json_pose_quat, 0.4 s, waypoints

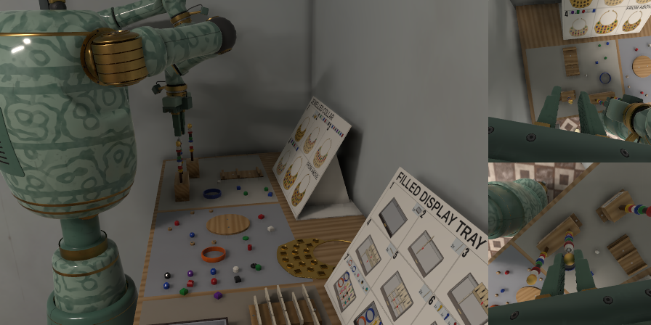R 401 59 197, 0 0 -100, 91 41 0, 15. L 557 124 408, 19 -34 -92, -86 -50 0, 26. Base. Camera -505 -1140 591, 67 67 -32, 70 -71 -4
{"right": {"position": [0.401, 0.059, 0.197], "rotation": [0.001, -0.544, -0.839, 0.000], "gripper": 0.015}, "left": {"position": [0.557, 0.124, 0.408], "rotation": [0.100, 0.850, -0.488, 0.171], "gripper": 0.026}, "base": [0.000, 0.000, 0.000]}

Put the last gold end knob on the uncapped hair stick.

{"right": {"position": [0.398, 0.063, 0.191], "gripper": 0.013}}
